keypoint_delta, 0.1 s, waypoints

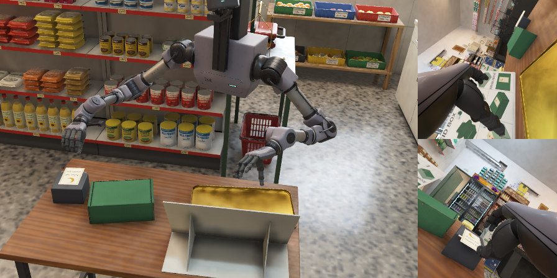R -506 1004 1541, 0 69 -73, 0 -73 -69, 44, tips 15 17 125, 23 76 125, 5 76 125, -13 77 122, -34 76 109. L 189 970 1335, -21 74 -63, 86 45 23, 96, tips 15 12 123, 26 -105 124, 5 -106 125, -16 -106 122, -40 -102 103. Base. Camera 1137, 2 52 86, 100 -4 0

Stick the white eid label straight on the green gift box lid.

R499560508500458454500460487t500505500i500493500m500493500r500492500l501493500 L499499499503501502502503500t500500500 B500500500
